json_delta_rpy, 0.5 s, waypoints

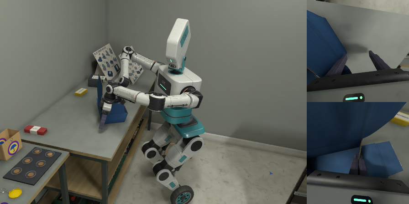R 501 -211 820, 49 -24 -84, -43 -90 0, 3. L 572 52 853, 22 -13 -97, 31 95 -6, 89. Base. Camera 790 1278 1663, -37 -81 -46, -92 37 9

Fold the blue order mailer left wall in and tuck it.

{"right": {"position": {"x": 0.0, "y": 5.1, "z": -15.8}, "rotation": {"roll": 0.9, "pitch": 1.2, "yaw": 1.5}, "grip": 0.00}, "left": {"position": {"x": -1.5, "y": -9.1, "z": -11.8}, "rotation": {"roll": 1.7, "pitch": 0.4, "yaw": -3.4}, "grip": 0.70}, "base": {"forward": 0.0, "left": -0.2, "turn_left": -0.1}}
